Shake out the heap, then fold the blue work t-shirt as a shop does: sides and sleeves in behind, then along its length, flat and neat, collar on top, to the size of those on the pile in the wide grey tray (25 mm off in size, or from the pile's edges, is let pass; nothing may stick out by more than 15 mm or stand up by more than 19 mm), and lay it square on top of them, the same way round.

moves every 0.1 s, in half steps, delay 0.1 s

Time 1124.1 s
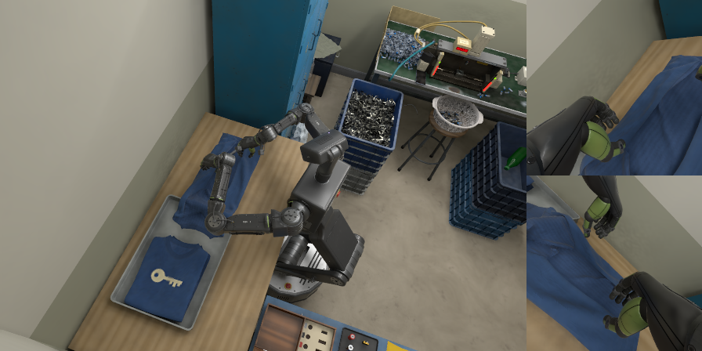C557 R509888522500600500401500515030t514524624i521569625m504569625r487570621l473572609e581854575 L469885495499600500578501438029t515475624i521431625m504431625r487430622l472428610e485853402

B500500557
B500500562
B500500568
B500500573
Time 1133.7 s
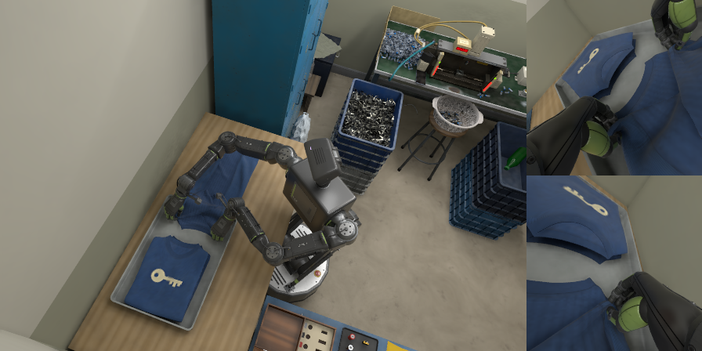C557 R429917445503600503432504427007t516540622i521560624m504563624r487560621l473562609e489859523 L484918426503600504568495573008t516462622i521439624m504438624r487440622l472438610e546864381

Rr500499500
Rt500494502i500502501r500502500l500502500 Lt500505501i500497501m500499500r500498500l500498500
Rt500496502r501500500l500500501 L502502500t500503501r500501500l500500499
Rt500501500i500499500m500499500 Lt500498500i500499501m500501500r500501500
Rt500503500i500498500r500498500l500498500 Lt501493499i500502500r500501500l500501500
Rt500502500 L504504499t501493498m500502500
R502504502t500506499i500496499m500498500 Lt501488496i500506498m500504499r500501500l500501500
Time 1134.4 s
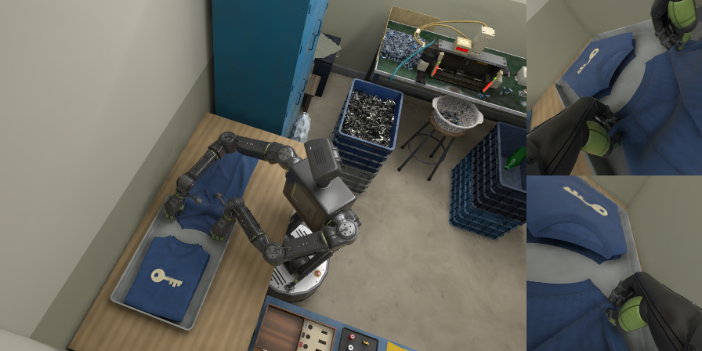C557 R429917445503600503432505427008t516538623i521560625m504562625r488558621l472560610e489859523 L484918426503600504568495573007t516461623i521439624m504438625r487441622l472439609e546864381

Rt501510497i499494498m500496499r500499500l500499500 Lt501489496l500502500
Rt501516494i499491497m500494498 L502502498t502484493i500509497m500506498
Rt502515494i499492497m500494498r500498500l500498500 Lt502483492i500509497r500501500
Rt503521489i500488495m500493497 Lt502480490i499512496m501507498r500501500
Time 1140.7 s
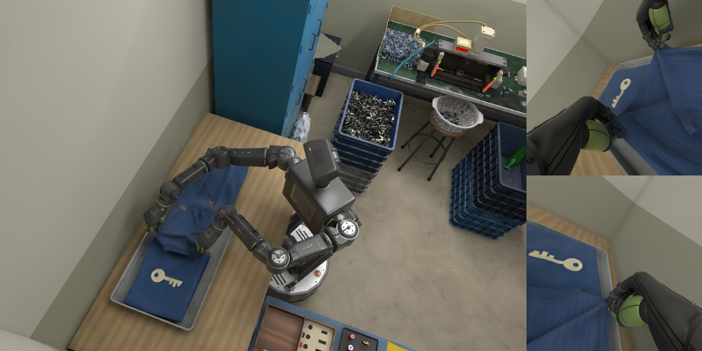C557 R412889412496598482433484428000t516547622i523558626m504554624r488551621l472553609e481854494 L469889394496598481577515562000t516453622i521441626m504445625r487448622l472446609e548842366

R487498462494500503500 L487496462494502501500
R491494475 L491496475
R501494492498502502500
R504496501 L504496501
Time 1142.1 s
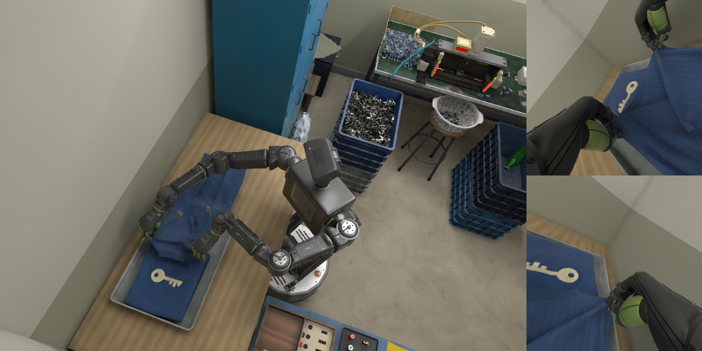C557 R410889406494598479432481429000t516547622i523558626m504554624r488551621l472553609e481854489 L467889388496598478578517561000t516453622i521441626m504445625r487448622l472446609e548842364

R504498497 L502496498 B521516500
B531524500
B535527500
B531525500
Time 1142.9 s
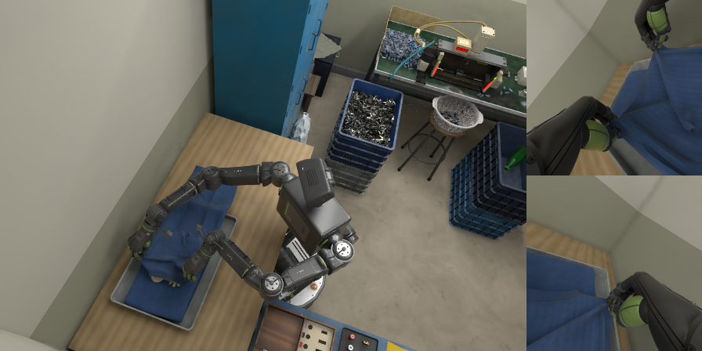C557 R403889385494598479432481429000t516547622i523558626m504554624r488551621l472553609e474854470 L460889368496598479578517561000t516453622i521441626m504445625r487448622l472447609e541841344

B501501500
B503503500
B504504500
L503500495 B505504500
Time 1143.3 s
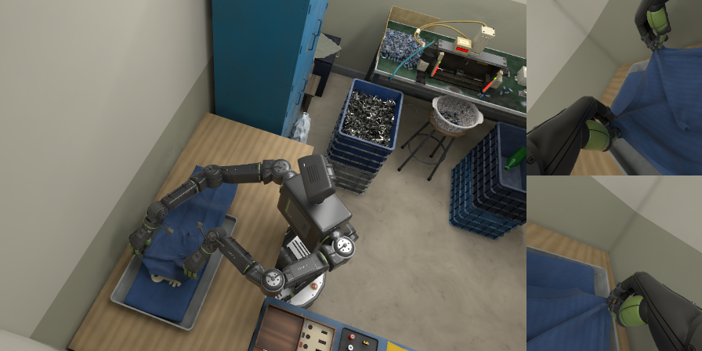C557 R403890384495598479432481429000t516547622i523558626m504554624r488551621l472553609e474854467 L459889366496598479578516561000t516453622i521441626m504445625r487448622l472447609e541842343

B506504500
B506504500
B506504500
B506505500
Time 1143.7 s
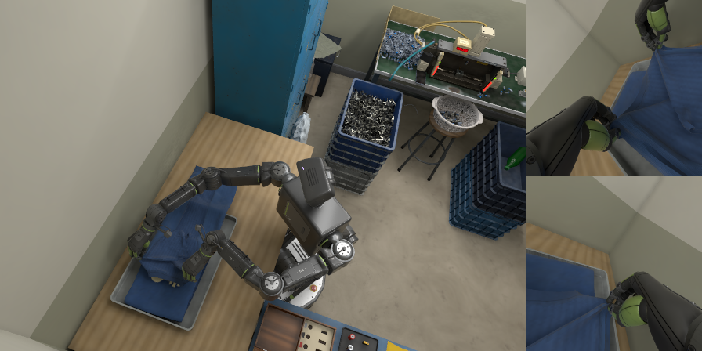C557 R402889382494598479432481429000t516547622i523558626m504554624r488551621l472553609e473854465 L458889364496598478578517561000t516453622i521441626m504445625r487448622l472447609e540842340

B507506500
B507506500
B507506500
B508506500
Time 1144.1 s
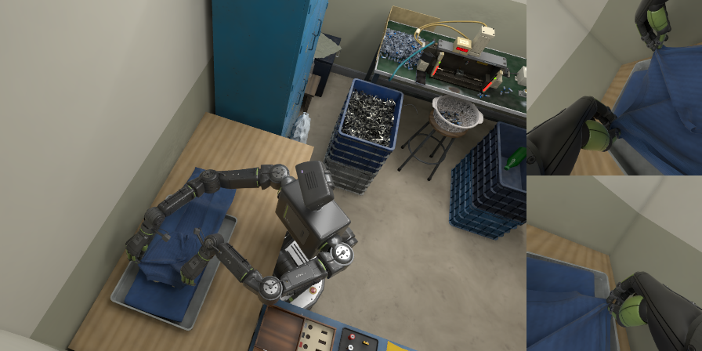C557 R400889378494598479432481429000t516547622i523558626m504554624r488551621l472553609e471854461 L457889360496598479578517561000t516453622i521441626m504445625r487448622l472447609e539842336

B509506500
B509506500
B508507500
B508507500
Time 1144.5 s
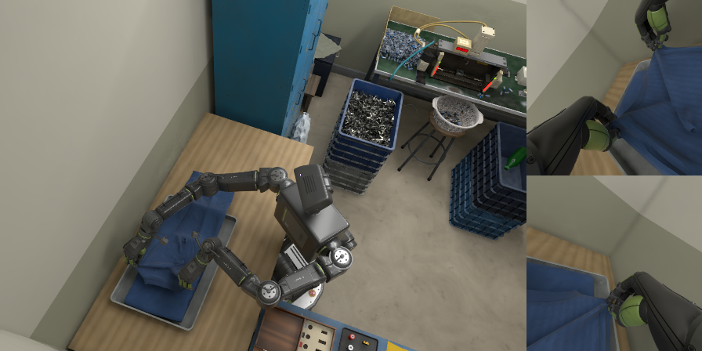C557 R399889374495598479432481429000t516547622i523558626m504554624r488551621l472553609e470854456 L455889356496598479578517561000t516453622i521441626m504445625r487448622l472447609e537842332

B508507500
B508506500
B508506500
B509506500
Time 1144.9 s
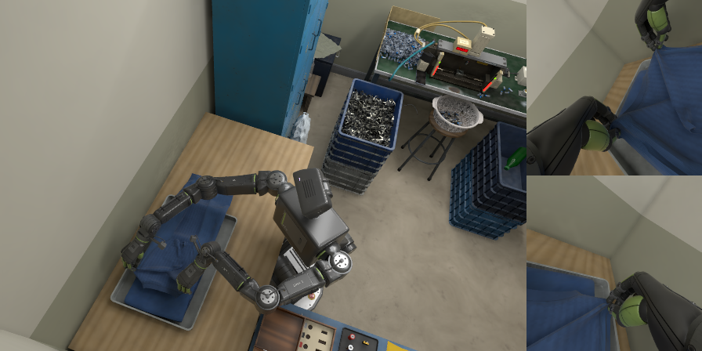C557 R398889369494598479432481429000t516547622i523558626m504554624r488551621l472553609e468854452 L454889352496598479578517561000t516453622i521441626m504445625r487448622l472447609e536842328

B508506500
B507506500
B507506500
B507505500
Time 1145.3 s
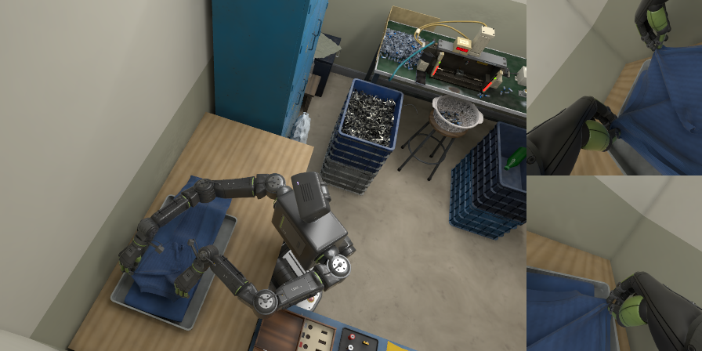C557 R396889365494598479432481429000t516547622i523558626m504554624r488551621l472553609e467854448 L453889348496598479578517561000t516453622i521441626m504445625r487448622l472447609e535842324

B506505500
B505504500
B505504500
B504503500
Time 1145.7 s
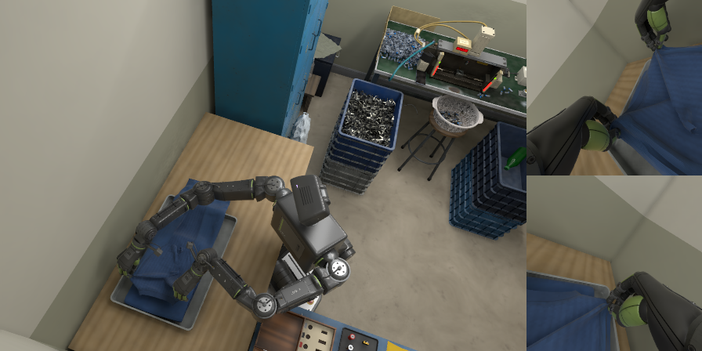C557 R395889362494598479432481429000t516547622i523558626m504554624r488551621l472553609e466854445 L452889345496598479578517561000t516453622i521441626m504445625r487448622l472447609e534842321

B504503500
B503502500
B502502500
hold
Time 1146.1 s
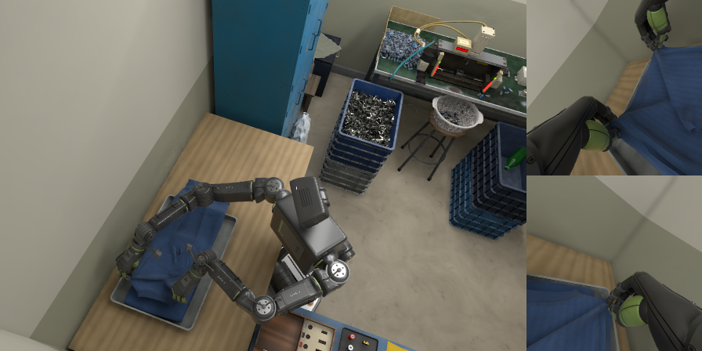C557 R394889361494598479432481429000t516547622i523558626m504554624r488551621l472553609e466854444 L451889343496598479578517561000t516453622i521441626m504445625r487448622l472447609e533842319

hold
hold
hold
hold
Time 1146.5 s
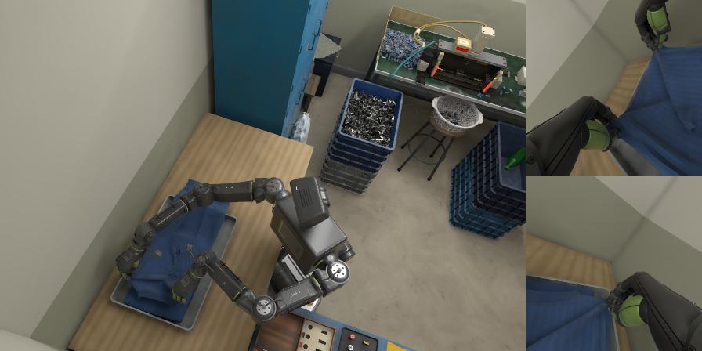C557 R395889361494598479432481429000t516547622i523558626m504554624r488551621l472553609e466854444 L451889343496598478578517561000t516453622i521441626m504445625r487448622l472447609e533842319

hold
hold
hold
hold
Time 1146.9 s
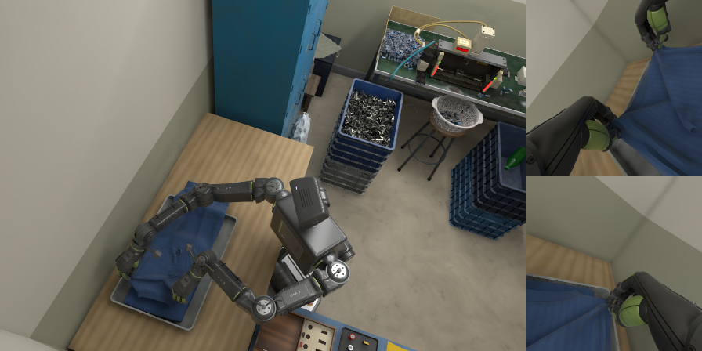C557 R395889361494598479432481429000t516547622i523558626m504554624r488551621l472553609e466854444 L451889343496598479578517561000t516453622i521441626m504445625r487448622l472447609e533842319

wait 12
R500490490492500503500 L500490490492500503500
R496484480485500505500 L496484478485500505500
R495482474483500507500 L495482474483500507500
R495482474483500507500 L495484474483500507500e498502500
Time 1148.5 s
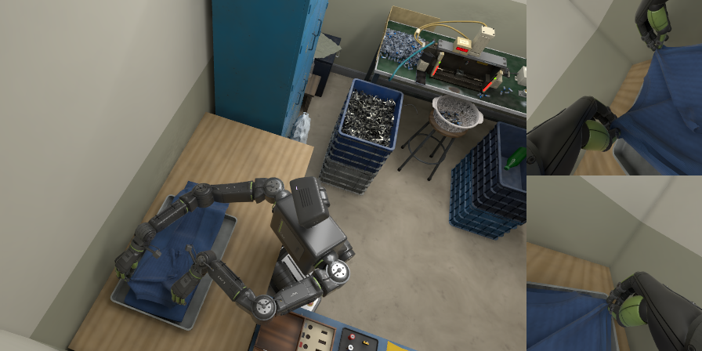C557 R393887357492595470433473431000t516547622i523558626m504554624r488551621l472553609e466855443 L450887339493595470577524559000t516453622i521441626m504445625r487448622l472447609e533840319

R496482476483500507500 L495484474483500505500e498510500
R494482479483500507500 L496484476483500505500
R496482476483500507500 L496482476483500507500
R496480476483500505500 L493480475483500507500
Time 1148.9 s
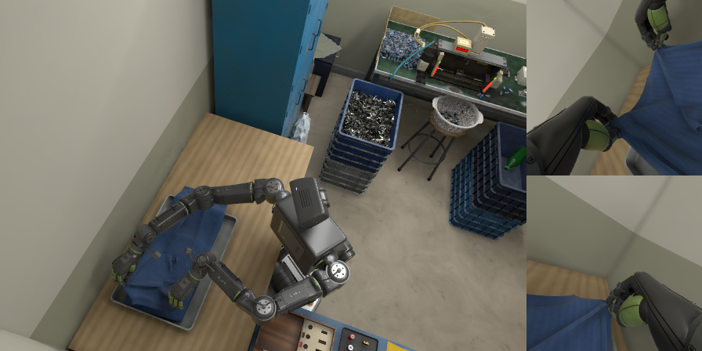C557 R391884351487590459435461435000t516547622i523558626m504554624r488551621l472553609e466858441 L448883334489590458576535555000t516453622i521441626m504445625r487448622l472447609e533841319

R496482476483500505500 L495482474483500507500
R496482476483500507500 L495482474481502507500
R496474476483500507500 L495476474483500507500
R496466476485502505500 L496468476485500505500
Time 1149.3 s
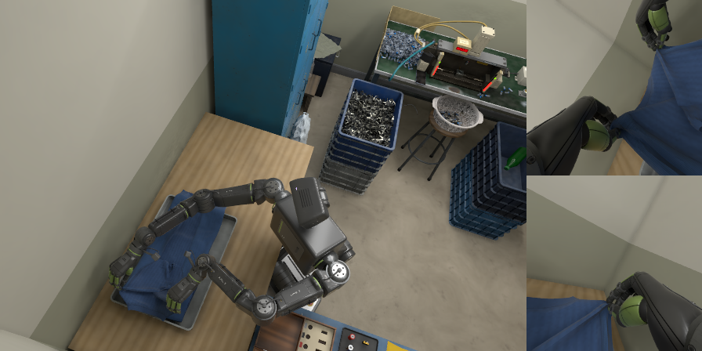C557 R390879346484583447437450441000t516547622i523558626m504554624r488551621l472553609e467859438 L446879328485583447574545549000t516453622i521441626m504445625r487448622l472447609e534839319

R496464476485502505500 L496464476485500505500
R498462476485502505500 L496464476485500505500
R498464478485502505500 L496466476485500507500e501530494
R496464478485502505500 L496466478487500506500e503532491
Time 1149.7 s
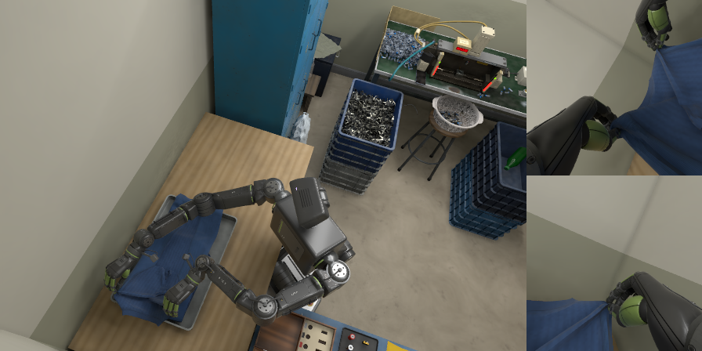C557 R388872341481576438437442448000t516547622i523558626m504554624r488551621l472553609e468859433 L444872323481576438573553543000t516453622i521441626m504445625r487448622l472447609e534839318

R496466476485502505500 L498468476487500504500
R498464478485502505500 L496464476485500507500
R498464480485502505500 L496466478485500507500
R498462480487500504500 L496462480485500505500
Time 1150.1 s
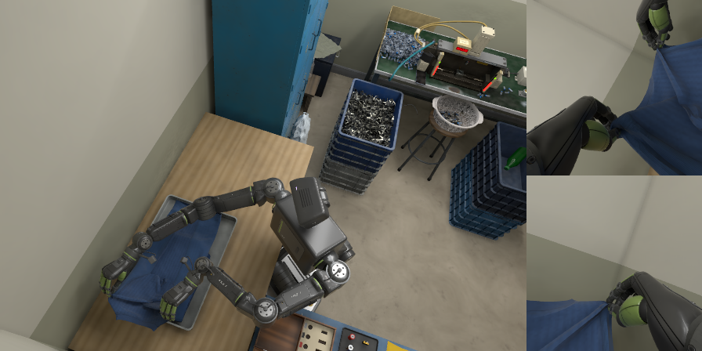C557 R386865335478568430439435456000t516547622i523558626m504554624r488551621l472553609e469858428 L443865317479568430570560538000t516453622i521441626m504445625r487448622l472447609e535838316

R500460488489500504500 L499460486487500504500
R505458495490502502500 L503460493491500504500
R506454501492502501500 L504458499492500503500
R507454503492502501500 L504456501492500503500e501476504
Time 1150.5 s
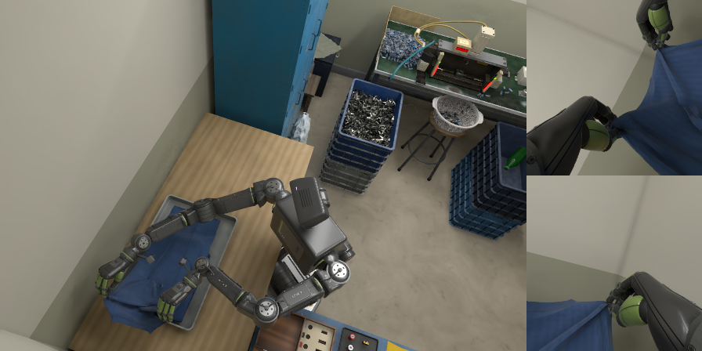C557 R385856333477562425439431461000t516547622i523558626m504554624r488551621l472553609e469856426 L442856315477562425569565532000t516453622i521441626m504445625r487448622l472447609e535835316

R507454503492500501500 L504456501492500503500
R506456501492500501500 L504456499494500503500
R506454499492500503500 L502456500494500503500
R506456499492502503500 L504456497492500503500
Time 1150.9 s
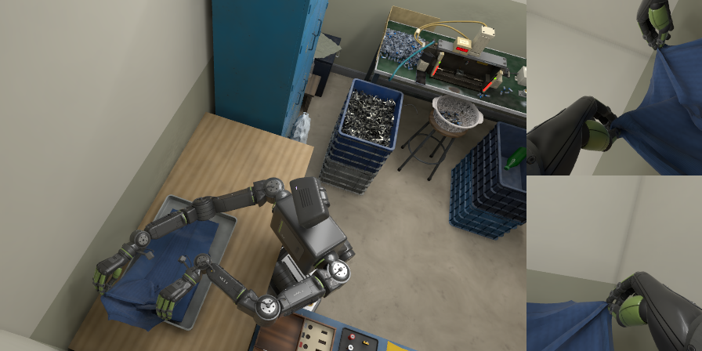C557 R385847333476558422440428465000t516547622i523558626m504554624r488551621l472553609e468854426 L442847315476558422568568529000t516453622i521441626m504445625r487448622l472447609e535830317

R506454501492502501500 L504456499492500503500
R505456503492502501500 L504456499492500503500
R506456501492500501500 L504458501492500503500
R506458501492500501500e497482496 L504460499492500503500
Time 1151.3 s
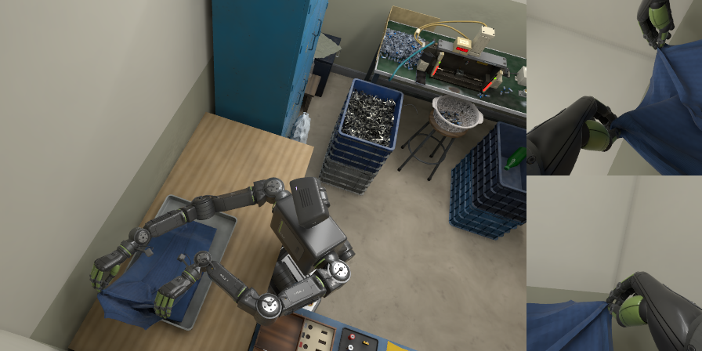C557 R385838333475553419440425470000t516547622i523558626m504554624r488551621l472553609e468851426 L442838315475552419566571525000t516453622i521441626m504445625r487448622l472447609e536826317

R506472501 L504474499
hold
hold
R506498499
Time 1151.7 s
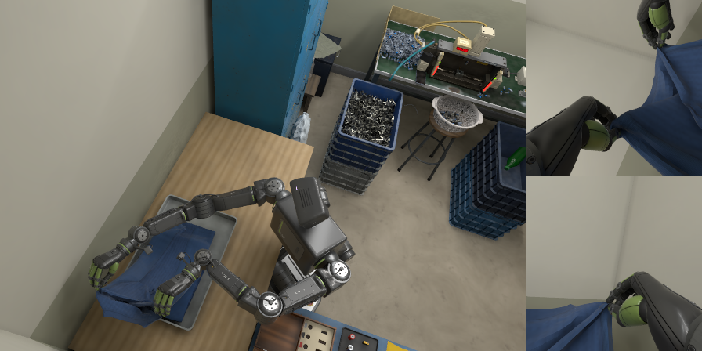C557 R385834334474551418441425472000t516547622i523558626m504554624r488551621l472553609e467850427 L442835315474551418566572524000t516453622i521441626m504445625r487448622l472447609e536825318

hold
hold
L504496499
hold
hold
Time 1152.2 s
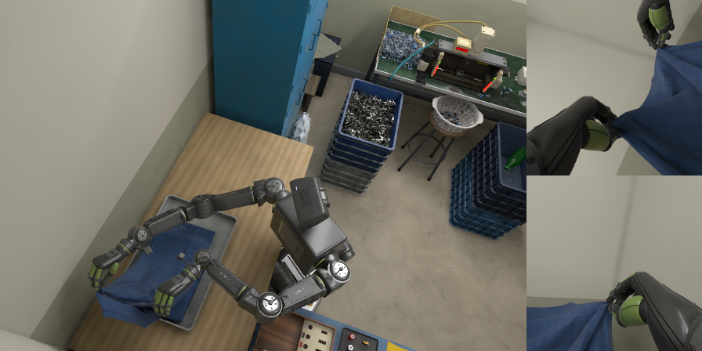C557 R385835333474551418441425472000t516547622i523558626m504554624r488551621l472553609e467850427 L442835315474551418566572524000t516453622i521441626m504445625r487448622l472447609e536825318

hold
hold
L504498499
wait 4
R508486499498500500500 L506488499498500500500
R512476498 L508478497
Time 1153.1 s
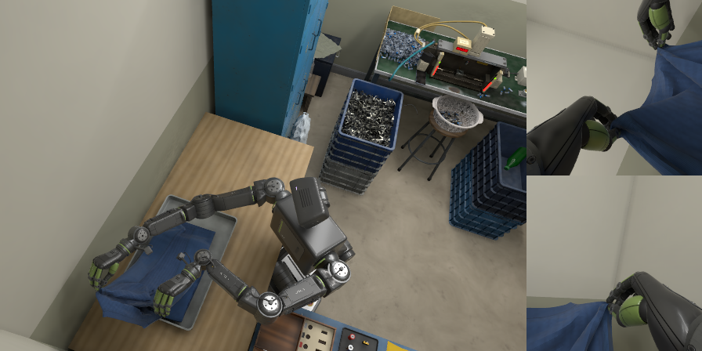C557 R385834333475551418441425472000t516547622i523558626m504554624r488551621l472553609e467849427 L442834315474550417566572523000t516453622i521441626m504445625r487448622l472447609e536825318

R514472498496500503500 L509472496498500500500
R512474500 L510474498496500501500
R512474498496500503500 L510474498
R510474498 L509476496496500503500
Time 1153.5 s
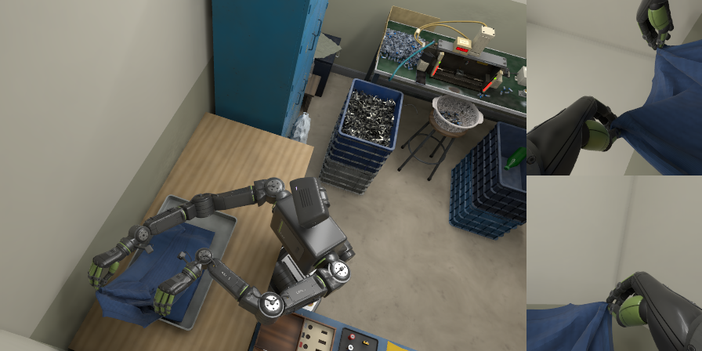C557 R387829333474548417442423474000t516547622i523558626m504554624r488551621l472553609e467848427 L443829315474549416566572522000t516453622i521441626m504445625r487448622l472447609e537822317

R510484498498500500500 L508484497
hold
hold
hold
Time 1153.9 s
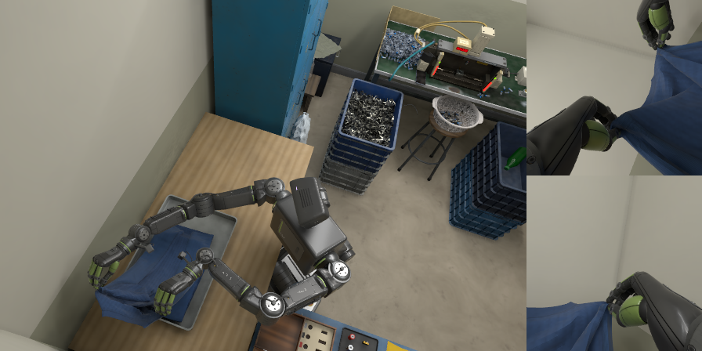C557 R387827333474548416442423474000t516547622i523558626m504554624r488551621l472553609e467848427 L444827314474547416565573521000t516453622i521441626m504445625r487448622l472447609e537822317

hold
R506496501
R507496503 L504496501
R509494503
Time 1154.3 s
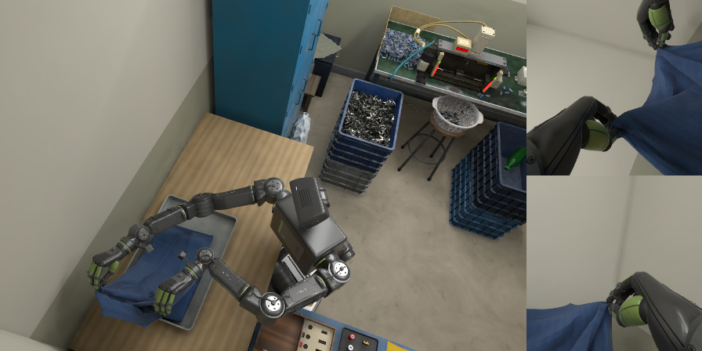C557 R387827333474548416442423474000t516547622i523558626m504554624r488551621l472553609e467848428 L444827314474547416565573521000t516453622i521441626m504445625r487448622l472447609e537822317

hold
R506496501
hold
hold
R506494501 L504496499
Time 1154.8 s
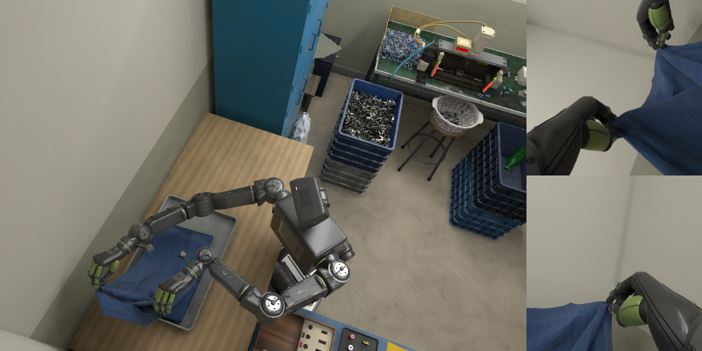C557 R388827333474548416442423474000t516547622i523558626m504554624r488551621l472553609e467848428 L444827315474547416565573521000t516453622i521441626m504445625r487448622l472447609e537821317

R506482501e500484498 L504484499e498488502
R506466501e500468498 L504466499e498472502
R506450501e501456496 L506450499e498460502
R508446499e501454494 L506448499e498458502
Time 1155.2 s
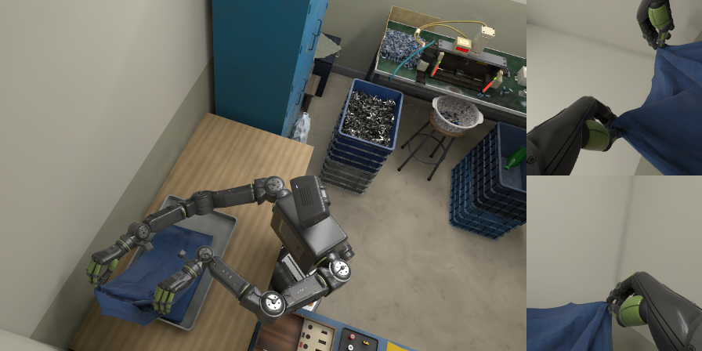C557 R387821333474548416442423474000t516547622i523558626m504554624r488551621l472553609e467842428 L444821315474547416565573521000t516453622i521441626m504445625r487448622l472447609e537816317

R508452499e501458494 L504454499e498462502
R506460499e501462494 L504460499e496464503
R506460501e501462496 L504460499e496462503
R506460501e501462496 L504462499e496462503
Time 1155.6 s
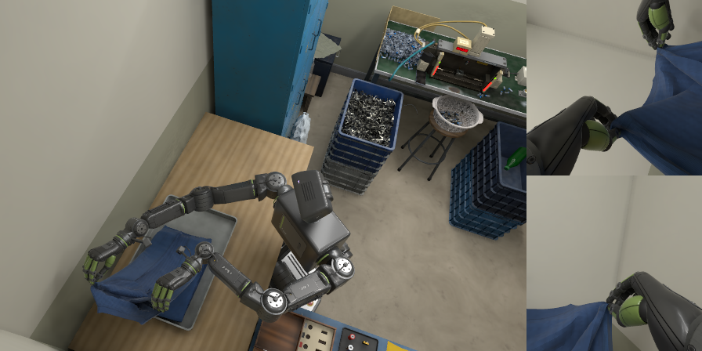C557 R388811333474548416442423474000t516547622i523558626m504554624r488551621l472553609e467832428 L444811315474547416565573521000t516453622i521441626m504445625r487448622l472447609e537807317

R506470501e502470498 L504472499e496470501
hold
hold
hold
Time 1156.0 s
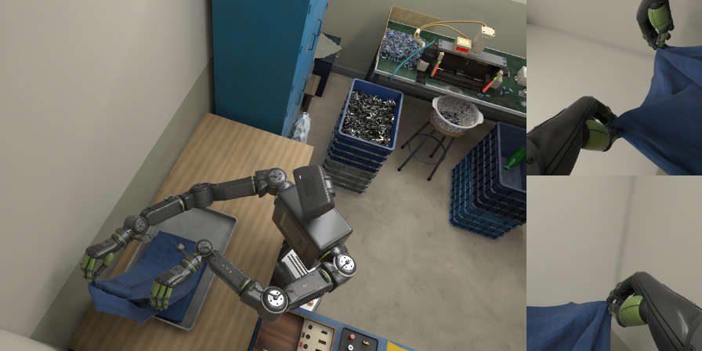C557 R387809333474548416442423474000t516547622i523558626m504554624r488551621l472553609e467829428 L444809315474548416565573521000t516453622i521441626m504445625r487448622l472447609e537803317

hold
hold
hold
hold
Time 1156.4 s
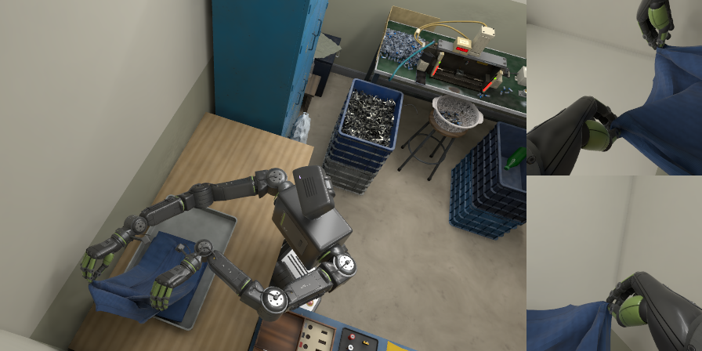C557 R387808333474548416442423474000t516547622i523558626m504554624r488551621l472553609e467829428 L444808315474547416565573521000t516453622i521441626m504445625r487448622l472447609e537803317

hold
hold
hold
hold
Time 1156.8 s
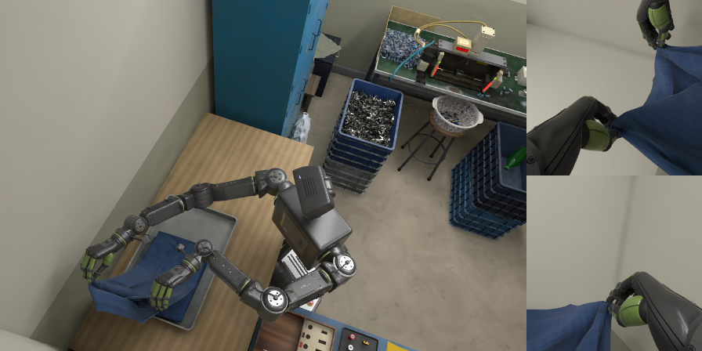C557 R387808333474548416442423474000t516547622i523558626m504554624r488551621l472553609e467829428 L444808315474547416565573521000t516453622i521441626m504445625r487448622l472447609e537803317

hold
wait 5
R508488501 L506488499
R508480501498500500500 L506480499
R510476500 L506478499498500500500
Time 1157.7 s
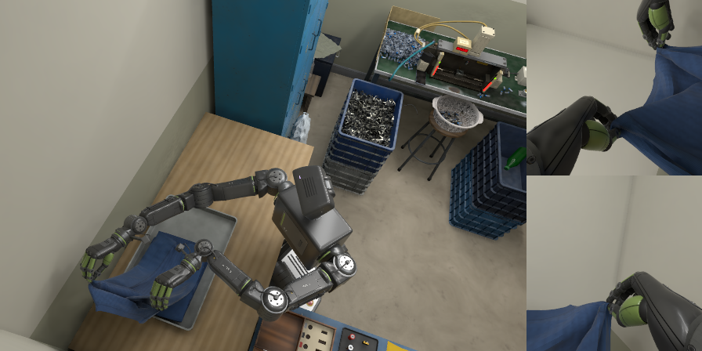C557 R388806333474547416442423475000t516547622i523558626m504554624r488551621l472553609e467828428 L444806315474547416565573521000t516453622i521441626m504445625r487448622l472447609e537802317

R510476500498500500500 L506478499
R508476501 L506478499498500502500
R508478501498502502500 L506478499498500502500
R508476499 L508478499496500501500
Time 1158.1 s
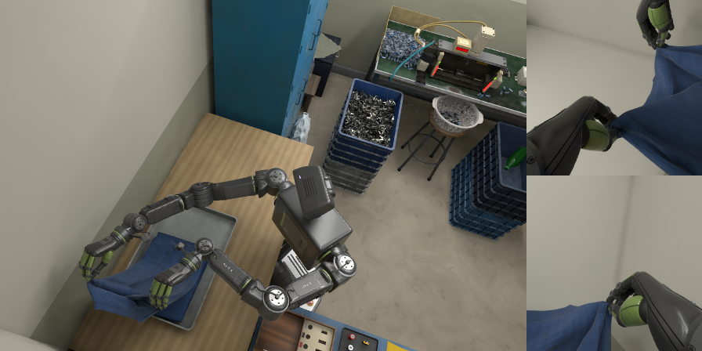C557 R388802333473546415442422476000t516547622i523558626m504554624r488551621l472553609e467826428 L444802314474546415564574520000t516453622i521441626m504445625r487448622l472447609e538800317

R508478501498500500500 L508478499
R510486500 L506486499
R508494501498500500500
hold
